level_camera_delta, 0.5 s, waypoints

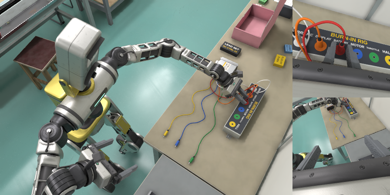R -132 750 267, 61 57 55, 68 -1 -74, 110. L 426 1095 664, 70 52 -49, -58 0 -82, 26. Base. Camera 1163, -6 84 54, 100 7 0

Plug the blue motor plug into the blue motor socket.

R499500500500500500500 L494493503499497503502 B500500500
